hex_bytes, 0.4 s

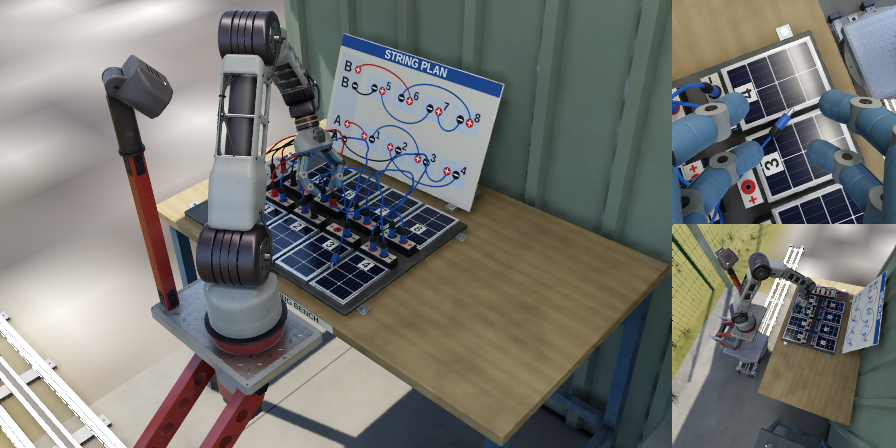R -87 1007 1573, 22 86 -45, -91 0 -42, 43, tips 18 -29 147, 18 30 147, -18 23 147, -18 -23 146. Camera 1267, -3 58 81, 100 6 0

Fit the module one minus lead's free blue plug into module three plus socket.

77F7AC8747788538A7A89800800800800800800800800800800800800
